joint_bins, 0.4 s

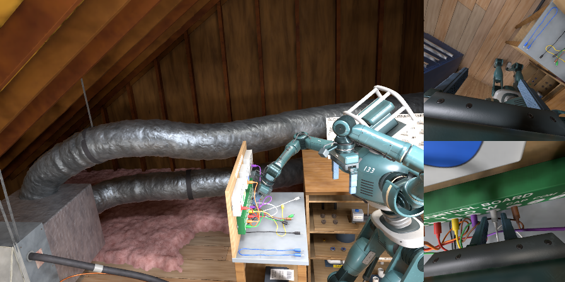R joints 92 67 -105 110 55 -65 74, 518 -356 93, 50 -18 -85, -34 -94 0, 28. L joints 160 48 -119 99 -43 110 -132, 331 250 448, 0 0 -100, 0 -100 0, 110. Torso joints 380. Base. Camera 886 1316 1038, -10 -94 -32, -98 14 -11

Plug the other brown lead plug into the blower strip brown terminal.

154 139 148 147 195 82 97 66 128 128 128 128 128 128 128 255 128 128 128 128
